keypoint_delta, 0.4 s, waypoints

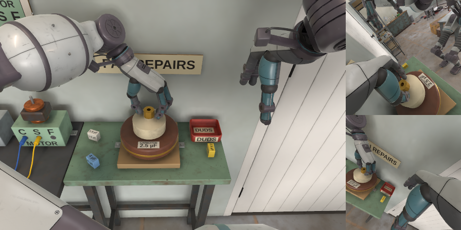R 202 312 437, 0 100 0, -3 0 100, 119, tips 21 -14 152, 30 130 154, 6 130 155. L -56 472 564, 0 100 0, -99 0 13, 39, tips 21 -28 153, 34 -88 154, 9 -87 154. Base. Camera 1432, 3 65 76, 100 -4 0

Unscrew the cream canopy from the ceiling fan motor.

R500500501t500500500i500500500 L501500501508501497490501501t500494501i500505501m500505501 B500500500
